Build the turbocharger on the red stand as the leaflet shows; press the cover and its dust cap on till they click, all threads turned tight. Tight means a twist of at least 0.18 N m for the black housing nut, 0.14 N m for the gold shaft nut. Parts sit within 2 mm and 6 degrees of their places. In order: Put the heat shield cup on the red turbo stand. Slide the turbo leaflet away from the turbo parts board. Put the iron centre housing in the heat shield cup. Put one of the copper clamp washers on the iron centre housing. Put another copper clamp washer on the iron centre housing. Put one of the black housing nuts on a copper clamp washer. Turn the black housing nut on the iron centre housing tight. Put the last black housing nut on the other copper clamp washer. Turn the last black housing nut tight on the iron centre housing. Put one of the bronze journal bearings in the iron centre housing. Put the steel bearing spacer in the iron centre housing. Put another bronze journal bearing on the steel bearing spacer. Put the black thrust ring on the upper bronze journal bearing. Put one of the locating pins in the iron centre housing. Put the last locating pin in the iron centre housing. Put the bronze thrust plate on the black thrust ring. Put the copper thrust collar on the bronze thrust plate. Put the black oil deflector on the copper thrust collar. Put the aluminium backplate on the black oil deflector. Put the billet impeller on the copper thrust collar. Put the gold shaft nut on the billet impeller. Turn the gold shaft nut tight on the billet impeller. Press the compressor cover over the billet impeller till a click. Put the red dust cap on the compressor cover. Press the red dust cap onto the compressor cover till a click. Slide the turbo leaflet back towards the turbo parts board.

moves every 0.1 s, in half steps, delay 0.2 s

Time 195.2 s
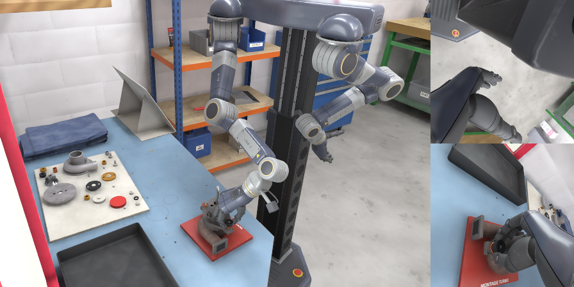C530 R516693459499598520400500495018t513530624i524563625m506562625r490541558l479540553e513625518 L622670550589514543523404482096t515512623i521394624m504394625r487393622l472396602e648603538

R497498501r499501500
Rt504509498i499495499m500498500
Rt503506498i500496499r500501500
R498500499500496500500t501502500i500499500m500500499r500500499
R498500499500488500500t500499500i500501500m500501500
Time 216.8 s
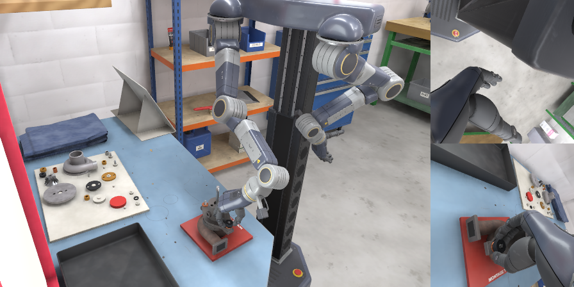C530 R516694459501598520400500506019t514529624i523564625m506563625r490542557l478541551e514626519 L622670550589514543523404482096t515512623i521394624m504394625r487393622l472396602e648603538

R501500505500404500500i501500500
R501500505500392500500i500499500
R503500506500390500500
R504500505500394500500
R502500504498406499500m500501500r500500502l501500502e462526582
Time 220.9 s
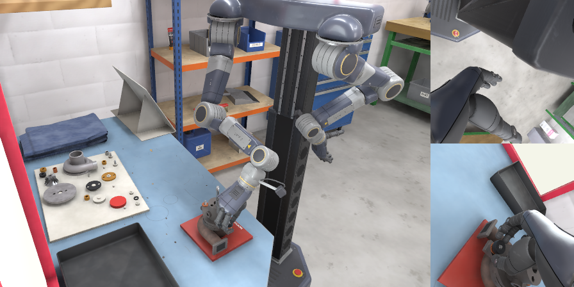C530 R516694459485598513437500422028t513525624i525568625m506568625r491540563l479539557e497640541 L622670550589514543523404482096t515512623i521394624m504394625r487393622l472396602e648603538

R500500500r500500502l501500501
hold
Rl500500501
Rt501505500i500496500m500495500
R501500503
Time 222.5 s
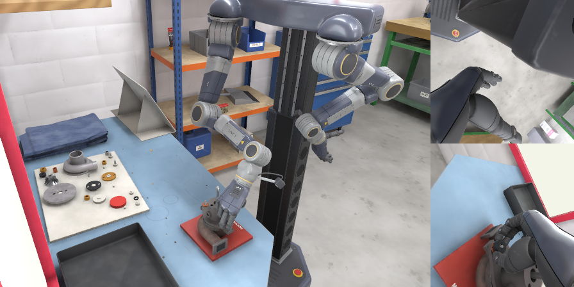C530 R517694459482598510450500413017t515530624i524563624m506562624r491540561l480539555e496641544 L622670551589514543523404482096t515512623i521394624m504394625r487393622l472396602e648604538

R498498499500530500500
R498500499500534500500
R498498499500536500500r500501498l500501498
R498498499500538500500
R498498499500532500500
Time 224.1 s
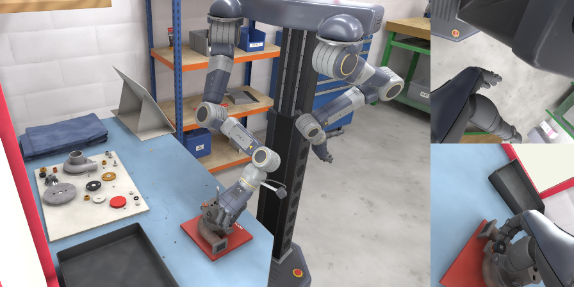C530 R517694459485598513435500424022t513527624i524564625m506564625r490541556l478541551e497639540 L622670550589514543523404482096t515512623i521394624m504394625r487393622l472396602e648603538

R500498507498418499500
R500498504500436500500m500501501r500499502l500499501e482510550
R499498502500468500500t501500500i500501500m500502501r500499506l500498505
R499500502500492500500t501500501
hold
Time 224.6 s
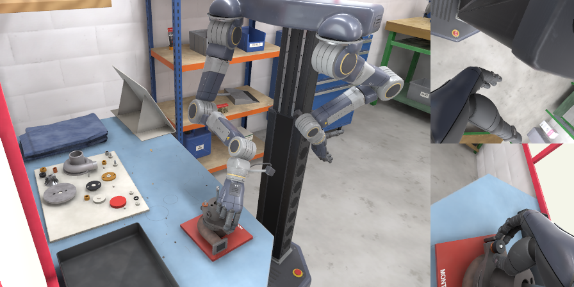C530 R516694459480598500500500400024t513526624i524566625m506566625r490541557l478540551e491644556 L622670551589514543523404482096t515512623i521394624m504394625r487393622l472396602e648603538

Rt501500500i500501500m501501500r500500502l501500502
Rt501504500i500497500m501496500r500500504l501500504
R499500502500504500500t502508498i499497499m500497499r500500503
R500500500500518500500t501501500i500499500m500499500r500500503
R501500498500546500500t501506499i499498500m500498500r500500501
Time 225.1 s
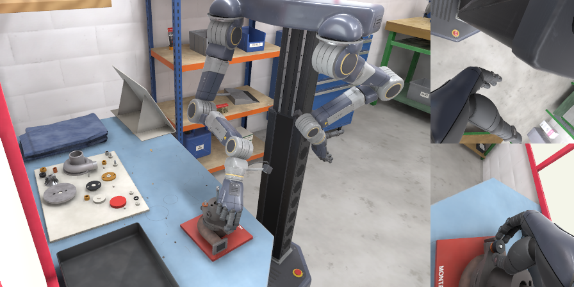C530 R516694459480598500500500400021t515529624i524565625m506565625r490540565l479539559e491644556 L622670551589514543523404482096t515512623i521394624m504394625r487393622l472396602e648603538

R499500497500572500500t502519494i499491498m500492497r500500498l500500498
R499500497500594500500t504532487i498484495m499485494
R499498495500606500500t505532486m499487494r500500497l501500497
R496496495499610502500t506529488m499488495r500500497l501501497e552456399
R495496497499604502500t508525490i498489496m500491496
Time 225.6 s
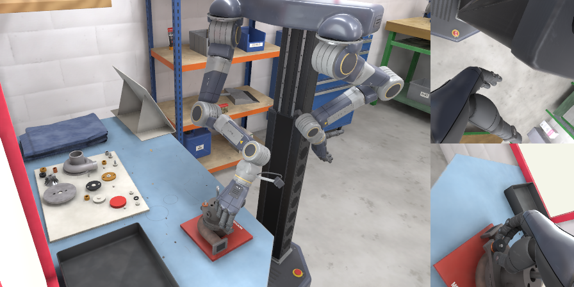C530 R516694459486598513434501425015t511531623i524562625m506561624r491540564l479539557e498639539 L622670551589514543523404482096t515512623i521394624m504394625r487393622l472396602e648603538

R497496498500592500500t509521493i498492497m500493497r500500497l500500498
R497496501500570500500t510517495i498495498m500495498r499500497l500500498
R497496501500536500500t510512497i499497499m500496499l500500498
Rt511509498i499498500m500497500r500501497l500501498
Rt511508499i499498500m500498500l500501498
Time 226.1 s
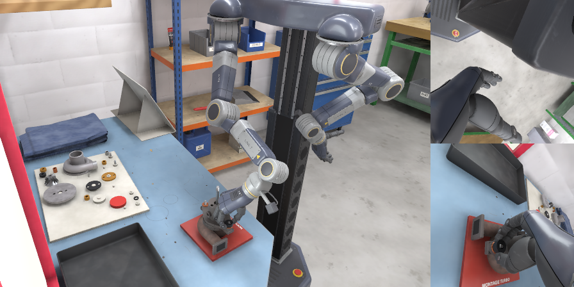C530 R516694459497598519401500486017t509531623i524562624m506563624r490540559l479540553e511629523 L622670550589514543523404482096t515512623i521394624m504394625r487393622l472396602e648603538

Rt510507499i499498500
Rt505505499i499498499m500499499
R498498499t499502499i500499499m500500499r500500501l500500501
R497498501t495500499i500501499m500501499
Rt496499499i500502500m500502500
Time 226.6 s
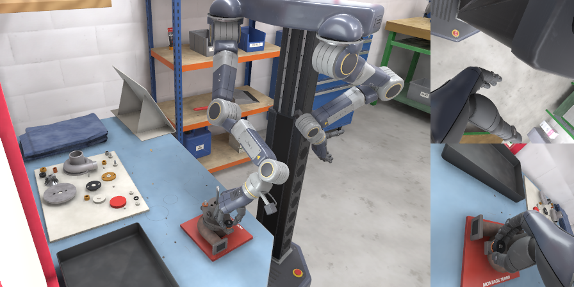C530 R516694459497598519401500487020t514529624i524564625m506564625r491541557l478541552e511629522 L622670550589514543523404482096t515512623i521394624m504394625r487393622l472396602e648603538

Rt497498499i500504500m500503500
Ri500502500m500503500
Rt499498500m500502500
R501500503500496500500t500499500
R501500503500484500500t502499501i500501501r500500502l500500502
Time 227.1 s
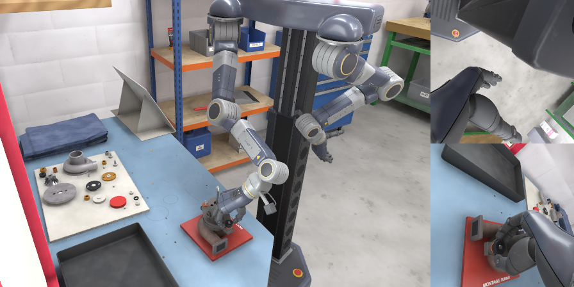C530 R516694459497598519401500487026t510526623i524566624m506567625r491541558l478541553e511629522 L622670550589514543523404482096t515512623i521394624m504394625r487393622l472396602e648603538

R499500502500460500500t503500501m500501501r500499504l500500503
R501500503500434500500t504500501i500501501l501498505
R502500504500416500500t503500500i500501500r500498503l501499504
R502500504500412500500t502500500r500500502l501499503e445536570
R502498504500420500500r500500502l500500502
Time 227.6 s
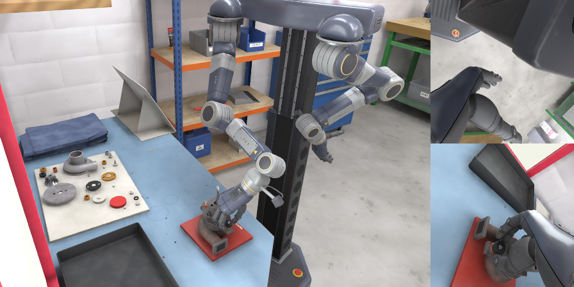C530 R516694459489598516418500443028t513525624i524568625m506568626r491539562l479539557e502636533 L622670550589514543523404482096t515512623i521394624m504394625r487393622l472396602e648603538

R502498504498440499500t501500500
R503500502498470499500r500500502
R502500501
Rr499501501
Rr499501501
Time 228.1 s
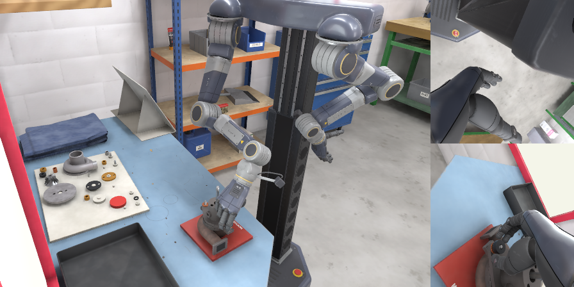C530 R517694459483598509451500413028t515525624i524568625m506568626r491539565l479539559e495641544 L622670551589514543523404482096t515512623i521394624m504394625r487393622l472396602e648603538

R498500503500500500500t500505500i500495500m500494500
R496502502
R496502502t500505500i500495500m500494500
Rt500499500i500495500m500494500
Ri500497500m500499500
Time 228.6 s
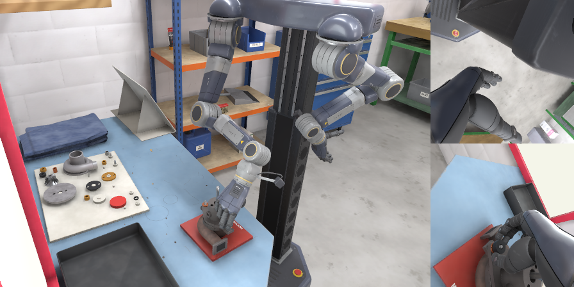C530 R516694459483598509451500413021t515527625i524564625m506563626r490540566l479539559e495641544 L622670551589514543523404482096t515512623i521394624m504394625r487393622l472396602e648603538

Rt501510498i499497499m500496498r500500499
Rt502522494i499493498m499492496r500500497l500500497
Rt503530489i498489496m499488494l501500497
Rr500500497
Ri498487495m499486494r500500497l501501498
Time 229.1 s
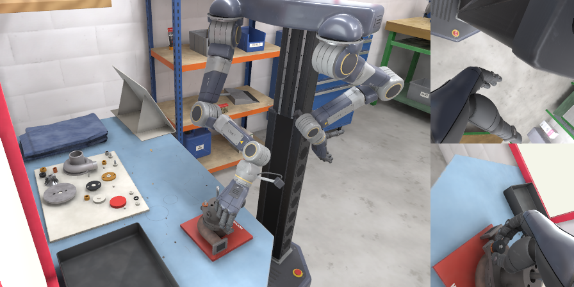C530 R516694459483598510451500413018t515529624i524562625m506561625r490540564l479539557e495641544 L622670551589514543523404482096t515512623i521394624m504394625r487393622l472396602e648603538

R498500499500504500500t502527490l501500498
R498498499500510500500r500500497l500500498
R500498500500520500500r500501497l500500498
R498500499500530500500
R498500499500534500500m501489495r500501497l500501498
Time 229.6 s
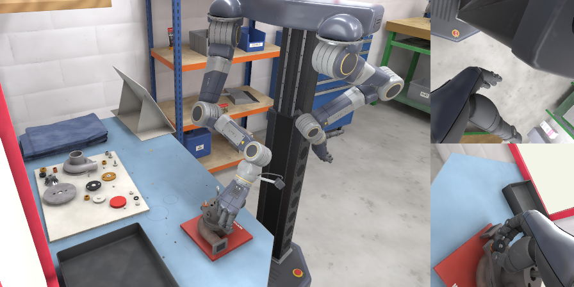C530 R516694459484598511444500417016t515530624i525562625m505559625r490540560l479540554e497641542 L622670551589514543523404482096t515512623i521394624m504394625r487393622l472396602e648603538

R498498499500536500500
R498498499500538500500
R498498499500532500500t507527490r500501499l500501499
hold
R499498502500504500500
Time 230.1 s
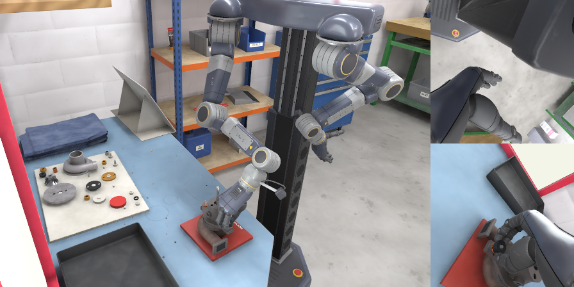C530 R516694459488598515420500440015t510530624i525560624m506561625r490541557l478541552e502637534 L622670550589514543523404482096t515512623i521394624m504394625r487393622l472396602e648603538

Rt511528490m499487494r500501499
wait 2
Rt510524492i497491497m499489495
Rt504510498i499496499m500495498
Rt500499500i500501500m501500500
Rt500498500i500502500m501502500
R498498503t500497500i500503500m500503500
Rt500497500i500504500m500504500
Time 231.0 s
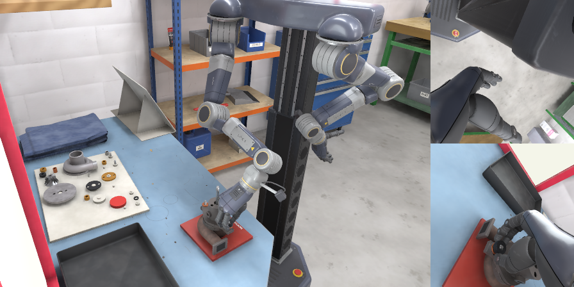C530 R516694459488598516419500441019t510527624i525562625m506562626r490542556l478542551e502637533 L622670550589514543523404482096t515512623i521394624m504394625r487393622l472396602e648603538

Rt502496500i500506500m500506500r500500503l500499501
Rt503498500i499505501r500499504l501497503
Rt504500500r500497504l501498505
Rr500499505
Rl500500502
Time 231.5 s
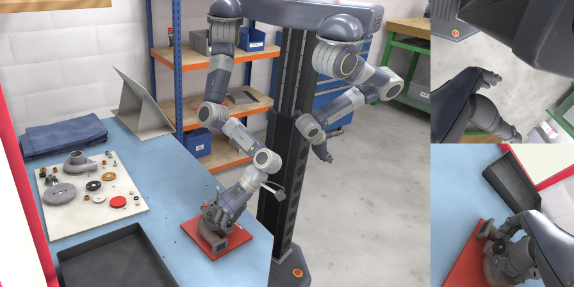C530 R516694459488598516419500441030t513524624i524568625m506569626r490541560l479539554e502637533 L622670550589514543523404482096t515512623i521394624m504394625r487393622l472396602e648603538

R499500502500498500500r500500504l500500502
R499500502500494500500
R501498503500478500500t501500500l500500502
R501498503500458500500r500500502
R500498504500450500500l500500502e469516542
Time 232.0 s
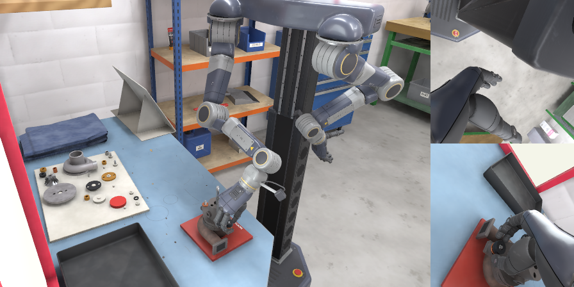C530 R516694459487598515424500435029t514525624i524568626m506569626r490540565l478539558e501638535 L622670550589514543523404482096t515512623i521394624m504394625r487393622l472396602e648603538

R501498505500450500500
R501498503500466500500
hold
R500500500498498499500
hold
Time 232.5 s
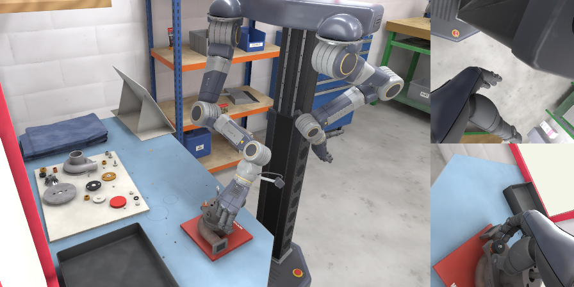C530 R516694459483598510450500413029t515525624i524568626m506569626r490540566l478539560e495641544 L622670551589514543523404482096t515512623i521394624m504394625r487393622l472396602e648603538

hold
R498500503t500502500i500496500m500497500
R498502503t500505500i499494500m500494500
Ri500494500
Rt500499500i500494500m500494500
Rt500499500i500499500m500494500
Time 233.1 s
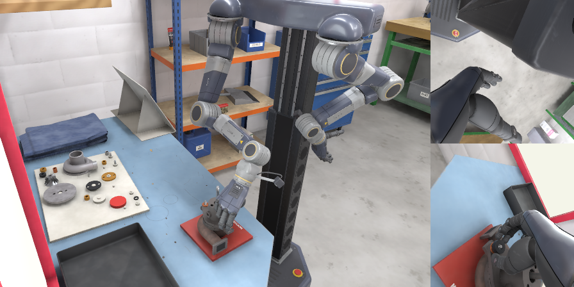C530 R516694459483598509451500413023t515527624i524564626m506565626r490540566l478539560e495641544 L622670551589514543523404482096t515512623i521394624m504394625r487393622l472396602e648603538

Rm500497500
Rt501516496i498492497m499494497r500500498l501500499
Rt503528491i498486495m499490494r500500497l501500497
Rt503526491
Rt503528490i498485495m500488494r500500497l501500497
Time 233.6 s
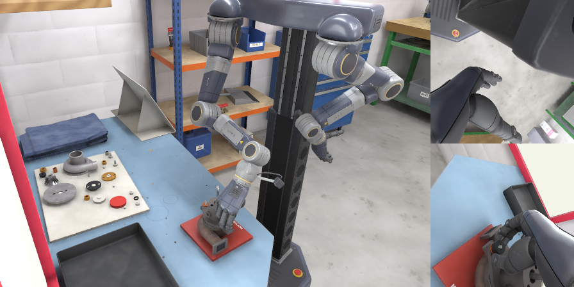C530 R516694459483598510451500413019t515528624i524562625m506561626r490540565l479539559e495641544 L622670550589514543523404482096t515512623i521394624m504394625r487393622l472396602e648603538

Rt503527490r500500497l501500497
R500498500500504500500
R500498500500512500500r500500497l500500498
R500498500500522500500l500500498
R500498500500532500500t505527490r499500497l500500498
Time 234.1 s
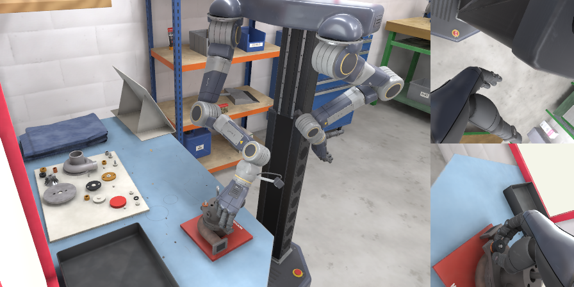C530 R516694459483598510448500414017t514529624i525561626m507560625r491540561l480539555e496641543 L622670551589514543523404482096t515512623i521394624m504394625r487393622l472396602e648603538

R500498500500536500500
R500498500500536500500
R500498500500536500500r500501499l500501499
R500498500502528501500t509530488i496485494m499486493
R499498502502514501500t511534485i495484493m498484492l500501499
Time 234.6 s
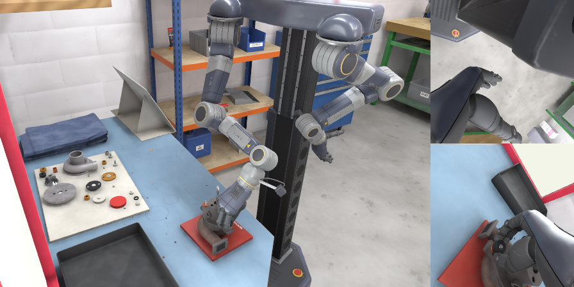C530 R516694459487598514425500434016t511529624i525560625m507561625r490540558l479539552e501637535 L622670550589514543523404482096t515512623i521394624m504394625r487393622l472396602e648603538

Rt512537483i495483493m498482491r500501499l500501499
hold
Ri497482492r500501499l500501499
Rt507519494i498490497m501491496
Rt500499500i499500500m501500500r500499501l500499500
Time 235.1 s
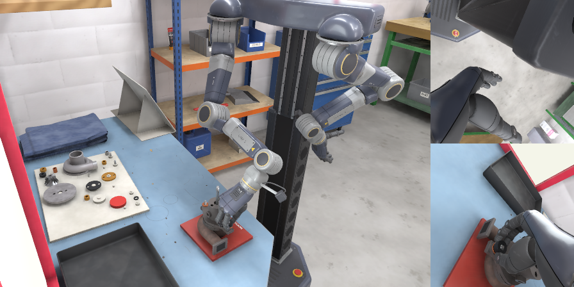C530 R517694459488598516419500441014t511531623i524559625m504560625r490541557l478541551e502636533 L622670550589514543523404482096t515512623i521394624m504394625r487393622l472396602e648603538

R496496502t499498500i499502500m500502500r500499501l500499501
Rt500497500i499502500m500503500
Rt500497500i499503500m499504500
Rt501496500i499506500m500506500r500500502l501500502
Rt503497500i500506499m501505500l501500503
